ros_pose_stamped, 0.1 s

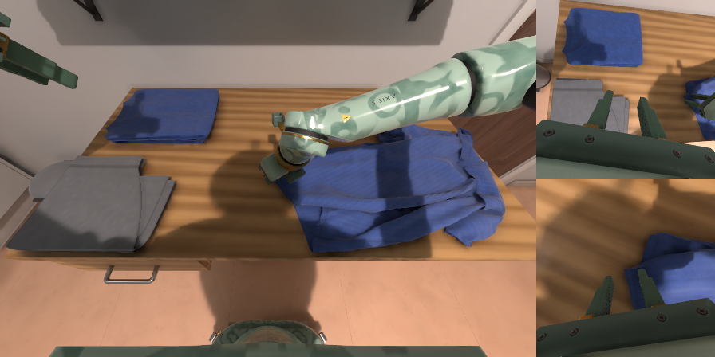R 511 -22 801, 30 19 -94, 55 -84 0, 38. L 487 308 1072, 55 -12 -83, -21 -98 0, 39. Base. Head 0 54. Camera 209 0 1210, 58 0 -81, 0 -100 0
right_pose: {position: {x: 0.5115, y: -0.0223, z: 0.8010}, orientation: {x: -0.943, y: -0.283, z: -0.171, w: 0.049}}
right_gripper: {position: 0.0383}
left_pose: {position: {x: 0.4872, y: 0.3080, z: 1.0715}, orientation: {x: 0.951, y: -0.100, z: 0.291, w: 0.031}}
left_gripper: {position: 0.0388}
base: {forward: 0.0000, left: 0.0000, turn_left: 0.000}
head: {pan: -0.001, tilt: 0.948}

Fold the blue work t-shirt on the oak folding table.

right_pose: {position: {x: 0.5095, y: -0.0239, z: 0.7952}, orientation: {x: -0.942, y: -0.283, z: -0.172, w: 0.049}}
left_pose: {position: {x: 0.4873, y: 0.3082, z: 1.0714}, orientation: {x: 0.951, y: -0.100, z: 0.291, w: 0.031}}
base: {forward: 0.0000, left: 0.0002, turn_left: 0.000}
head: {pan: -0.001, tilt: 0.946}
